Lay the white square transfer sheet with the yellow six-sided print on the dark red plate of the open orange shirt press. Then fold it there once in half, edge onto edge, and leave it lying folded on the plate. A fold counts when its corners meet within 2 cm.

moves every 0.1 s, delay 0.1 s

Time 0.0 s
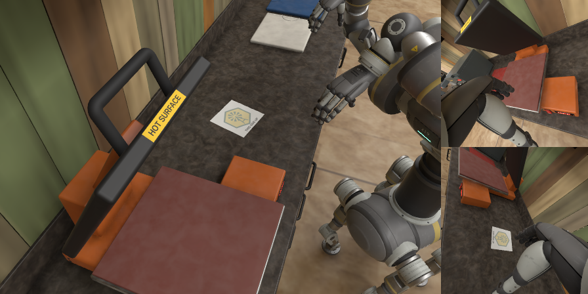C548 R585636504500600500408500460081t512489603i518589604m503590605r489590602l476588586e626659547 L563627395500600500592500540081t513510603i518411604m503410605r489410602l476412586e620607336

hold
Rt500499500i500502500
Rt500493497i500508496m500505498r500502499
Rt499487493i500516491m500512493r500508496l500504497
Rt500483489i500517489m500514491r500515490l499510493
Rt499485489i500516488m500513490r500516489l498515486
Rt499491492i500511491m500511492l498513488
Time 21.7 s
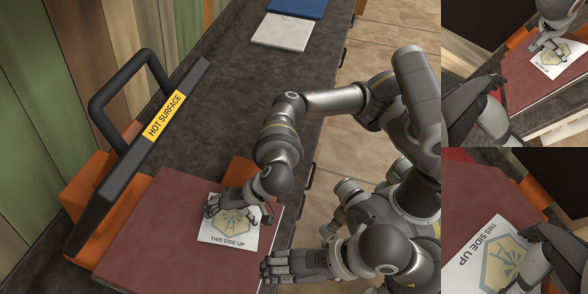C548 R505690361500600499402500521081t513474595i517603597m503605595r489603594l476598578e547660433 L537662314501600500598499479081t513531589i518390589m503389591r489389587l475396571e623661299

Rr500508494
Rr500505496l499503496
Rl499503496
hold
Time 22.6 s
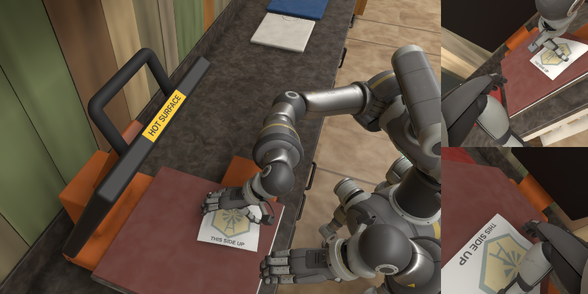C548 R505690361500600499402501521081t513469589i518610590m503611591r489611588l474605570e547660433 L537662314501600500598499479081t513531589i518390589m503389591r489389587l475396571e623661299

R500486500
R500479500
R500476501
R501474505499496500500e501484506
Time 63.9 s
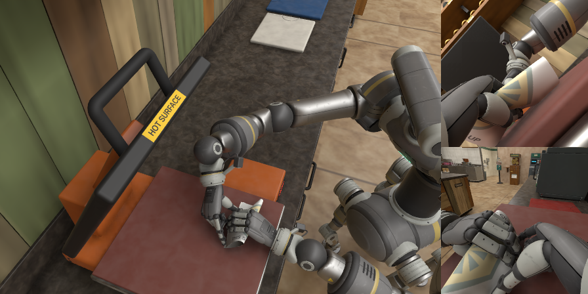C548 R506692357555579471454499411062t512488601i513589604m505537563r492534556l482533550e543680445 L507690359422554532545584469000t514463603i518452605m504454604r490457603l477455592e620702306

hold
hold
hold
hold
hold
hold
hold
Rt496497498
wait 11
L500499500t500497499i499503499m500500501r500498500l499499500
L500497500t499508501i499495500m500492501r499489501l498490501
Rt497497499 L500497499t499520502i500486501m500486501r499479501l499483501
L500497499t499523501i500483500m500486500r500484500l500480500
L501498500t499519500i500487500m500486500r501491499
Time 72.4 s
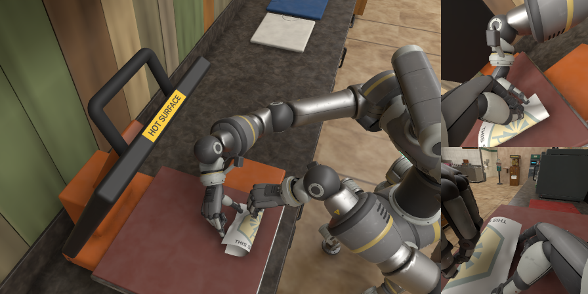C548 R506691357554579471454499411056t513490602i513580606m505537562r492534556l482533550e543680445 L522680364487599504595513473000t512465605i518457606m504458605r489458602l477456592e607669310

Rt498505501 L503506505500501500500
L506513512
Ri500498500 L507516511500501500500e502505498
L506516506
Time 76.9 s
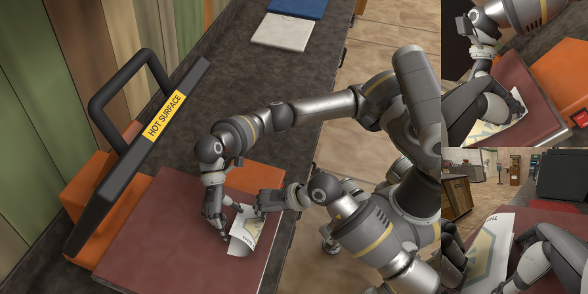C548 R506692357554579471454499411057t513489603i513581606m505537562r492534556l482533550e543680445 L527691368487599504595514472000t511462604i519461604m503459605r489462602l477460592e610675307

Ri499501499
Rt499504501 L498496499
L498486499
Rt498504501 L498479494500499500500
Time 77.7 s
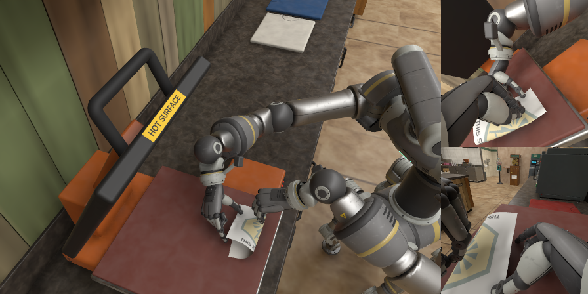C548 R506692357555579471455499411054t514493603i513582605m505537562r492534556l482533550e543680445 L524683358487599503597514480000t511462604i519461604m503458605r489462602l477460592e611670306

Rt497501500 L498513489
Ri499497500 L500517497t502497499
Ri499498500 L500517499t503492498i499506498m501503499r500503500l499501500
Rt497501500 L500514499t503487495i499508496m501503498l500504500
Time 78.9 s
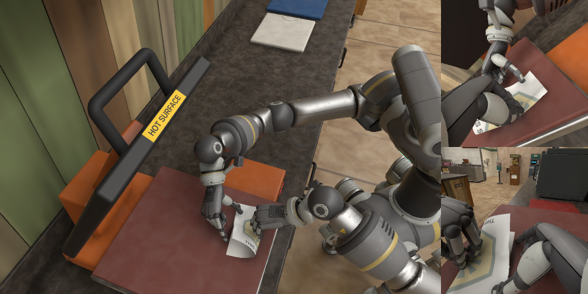C548 R506692357555579471454499411053t513493603i513581606m505537562r492534556l482533550e543679445 L525691356486599503597514481000t510462603i517461605m503458605r489462602l477460592e613675304

Rt499501500i500500499
Ri500501499
hold
Rt499500500i499501500
Rt499500500
Rt500501500i499500500
Rt501500500
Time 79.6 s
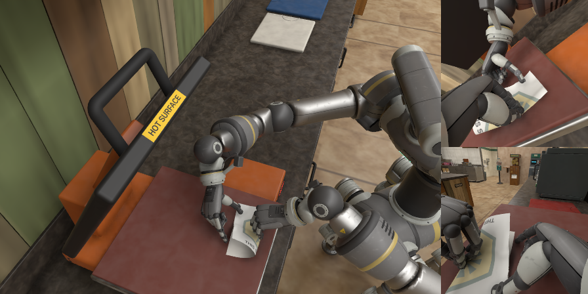C548 R506692357554579471454499411054t515493603i513582605m505537562r492534556l482533550e543680445 L525691356486599503597514481000t510462603i517461605m503458605r489462602l477460592e613675304

hold
hold
Rt499499501
Rt498498500
hold
Rt498500500i499499500
Rt498501500
Rt498502500
hold
Rt497502500i499498500
Rt497502500
hold
Ri499497501
Ri499496501
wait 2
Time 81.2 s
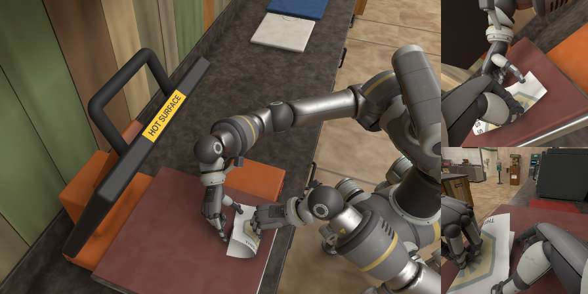C548 R506692357554579471454499411054t514493603i513581606m505537562r492534556l482533550e543680445 L525691356486599503597514481000t510462603i517461605m503458605r489462602l477460592e613675304

hold
Rt498501500
hold
Ri500496501
Rt499501500
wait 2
L499502499
Rt499501500 L499493499
Ri499497500 L499483499
Rt499501500 L498476497
Ri498498500 L496477491
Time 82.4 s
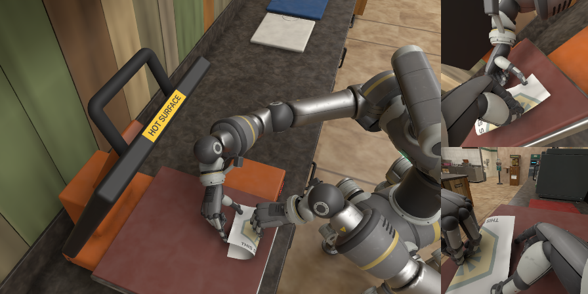C548 R506692357554579471454499411053t515493603i514581606m505537562r492534556l482533550e543680445 L524686356487599503597514480000t510462603i517461604m503458605r489462602l477460592e612672305

Rt500501500 L490486478500501500500
L485497469500503500500
L487505472t503495499i500501500m500502499r500496500l500496500e503501498
Rt499498501 L492510482t502498500i501499501m500501500e503502497
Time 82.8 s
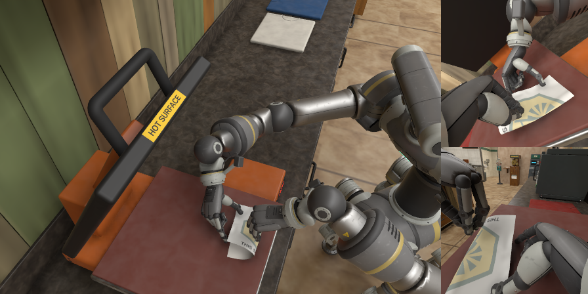C548 R506692357554579471454498411052t515494603i513581606m505537562r492534556l482533550e543680445 L520681346487599503597514478000t510462603i517461604m503458605r489462602l477460592e612671305

Rt499497501 L497514491t502498499
Rt498497500 L499517497t502499499i501499500
Rt497497499 L500517500t502493497i499507497m500503498r500503500l500503500
L501516500t502489496i499509496m501504498
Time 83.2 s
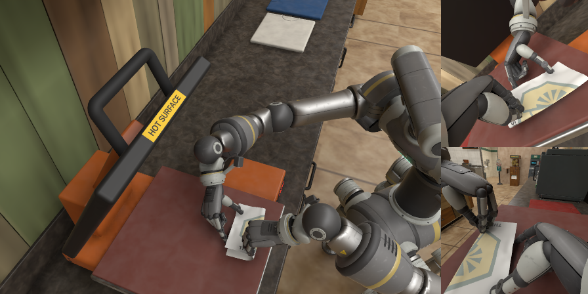C548 R506692357554579471454498411055t514491604i513581606m505537562r492534556l482533550e543680445 L519687343487599503597514478000t511463604i519458605m503458606r489458602l477457592e614674304

Ri499499500 L501513500l500503500
L500508500t503489497i498508497
Rt498500500 Lm500504498
Rt498501500
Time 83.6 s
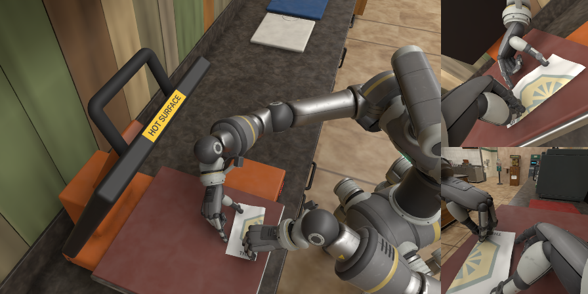C548 R506692357554579471454498411057t513490603i513581606m505537562r492534556l482533550e543680445 L519691343486599503597514478000t511461603i520461605m504458605r489462602l477460592e614676303

Rt498502500
L499504499m501505498
Rt498503500 Lt503490496
Rt498503500 L499503499500500499500
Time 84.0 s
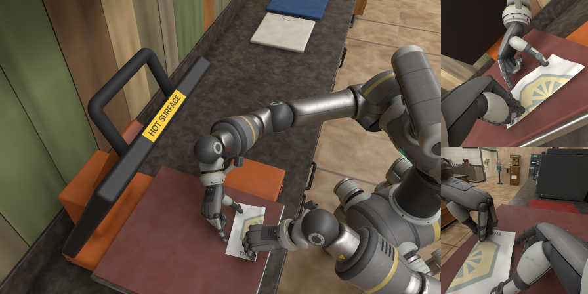C548 R506692357554579471454499411056t513491603i513582606m505537562r492534556l482533550e543680445 L519691343486599503596514478000t511461604i519462604m503458605r489462602l477460592e614676303

Rt498503500
Rt498503500
Ri499498500
hold
Rt497502501
Ri499497501
hold
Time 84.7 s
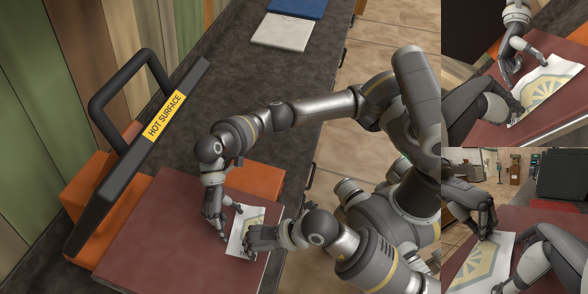C548 R506692357555579471454499411054t514493603i513581606m505537562r492534556l482533550e543680445 L519691343487599503597514478000t511461604i519462604m504458605r489462602l477460592e614676303

Rt497502500i499497501
Rt497501499
hold
Ri499498500
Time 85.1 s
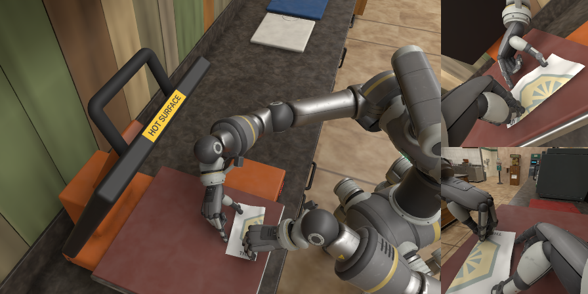C548 R506692357554579471454499411054t513493603i513581606m505537562r492534556l482533550e543680445 L519691343487599503597514478000t511461604i519462604m504458605r489462602l477460592e614676303

Ri499499500
hold
Rt498501500i499500500
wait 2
Rt499501500i499501499
hold
Ri499502499
Rt500501500
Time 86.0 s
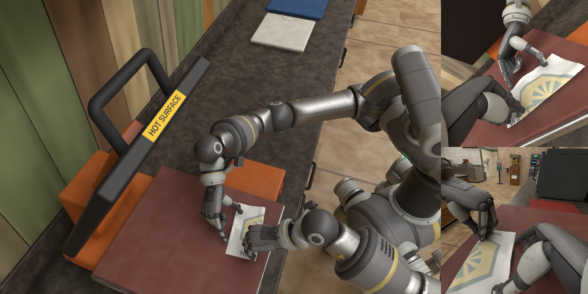C548 R506692357555579471455499411054t514493602i513582605m505537562r492534556l482533550e543680445 L519691343487599503597514478000t511461604i519462604m504458605r489462602l477460592e614676303

Ri499501500
Ri499500500
Rt500500501i499499500
hold
Rt501500500
Ri499498501
hold
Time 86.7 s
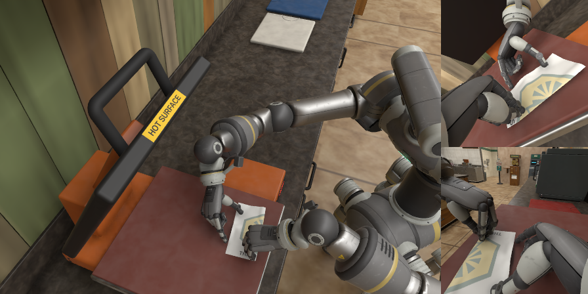C548 R506692357554579471454499411054t515493603i513582605m505537562r492534556l482533550e543680445 L519691343487599503597514478000t511461604i519462604m504458605r489462602l477460592e614676303

Rt498497501
hold
Rt498497500
Rt498499499i500500499
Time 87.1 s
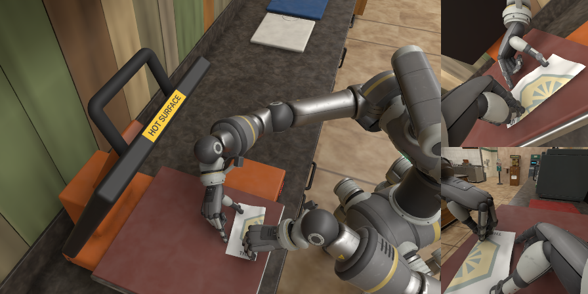C548 R506692357554579471454498411056t514491604i513582606m505537562r492534556l482533550e543680445 L519691343487599503597514478000t511461604i519462604m504458605r489462602l477460592e614676303

Ri499501499
Rt497498500i499502499
R498500500
R496495501
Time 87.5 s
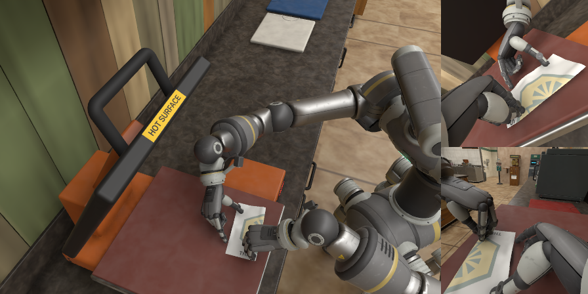C548 R505692357554579471454499411059t513489603i513583605m505537562r492534556l482533550e543680445 L519691343487599503597514478000t511461604i519462604m504458605r489462602l477460592e614676303

R493488503i499500500 L500499499
R490483504t500501500i500504499 L500492500m500504498
R492481502502499504500i501505499 L500485500t502500500i499499500m499496501r498492503l496493502
R497480501504497509500t501501500 L500479500t501525504i500476505m499474504r497470505l494476503
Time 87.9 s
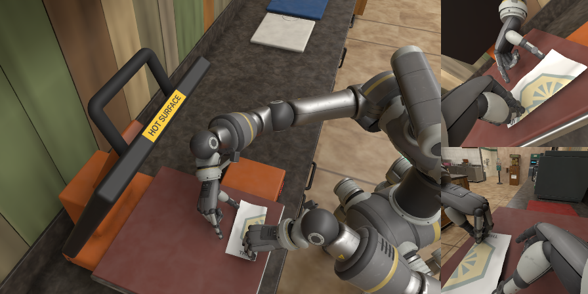C548 R502685358553580473455499411060t512490603i512587604m505537562r492534556l482533550e543674442 L519687342487599503597513478000t511461604i519461604m503457606r489460602l477459592e614674304

R500478501506496513500 L504471499t500546501i501456502m499459501r497457502l498458497
R502477501507495515500 L509463498t501546498i500454499m501460498r501459498l501463493e502479500
R506477507506496514500 L521465494t501531496i498471496l505476492e512481493
R511479518505497510500 L534472491i498486496m501489497r503488496l502490495e522488486
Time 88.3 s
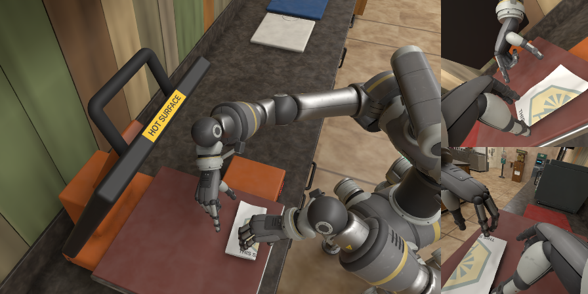C548 R503675360536592483461498408060t513490603i513589604m505537562r492534556l482533550e544665442 L524673341487599503597514478077t511506604i519418606m503415606r488415604l475419589e616666303

R514485531503498505500 L540479489l502494497e528494482
R518489540501499502500e494505550 L541481488r501498499l501496498e530495483
R521491546 L542481489m500499500e531495485
R522490548 L542480490e530494487
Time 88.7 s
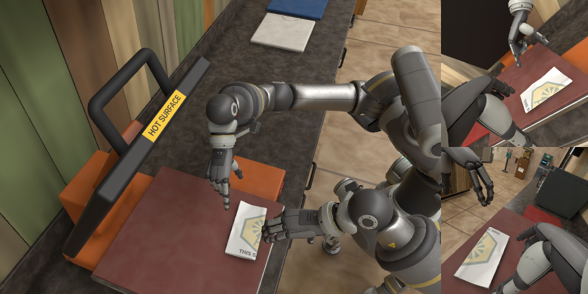C548 R509670374531594486463499407060t513490603i513589604m505537562r492534556l482533550e542666462 L540665337487599503597514478081t512511603i518413605m503411605r489410602l477413586e629664295

R522492546 L534485491
R520493544 L522491493
R516494537 L512495496
R513494527
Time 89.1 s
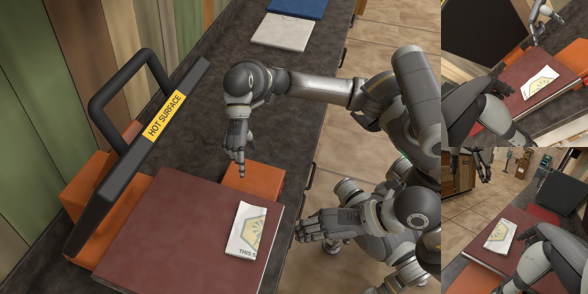C548 R518666395531594486462499407060t513490603i513589604m505537562r492534556l482533550e544669481 L553659333487599503597514478081t512511603i518413605m503410605r489410602l477412586e637662292

R507497515
hold
hold
hold
